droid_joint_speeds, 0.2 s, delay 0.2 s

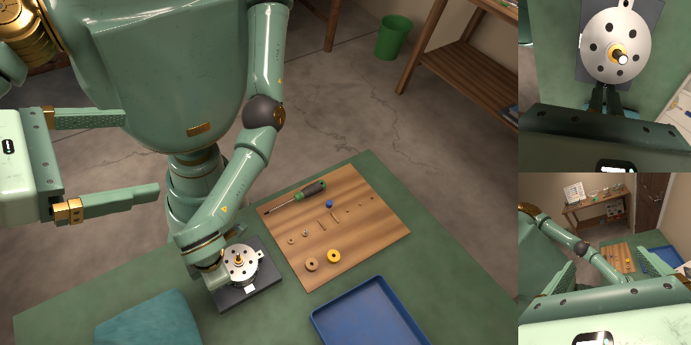R joints 67 51 -33 107 -81 91 -62, 414 -146 535, -3 91 -41, 100 2 -3, 110. L joints 50 -19 -58 47 64 -109 0, 436 -103 88, -1 3 -100, 100 0 -1, 8. Torso joints 436. Base. Camera 683 -125 820, -50 28 -82, 48 88 0

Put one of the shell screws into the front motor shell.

[0.00, 0.00, 0.00, 0.01, 0.00, -0.01, 0.01, 0.00, -0.02, 0.02, 0.01, 0.04, 0.01, -0.01, 0.01, 0.79, 0.000, 0.000, 0.000, 0.00]
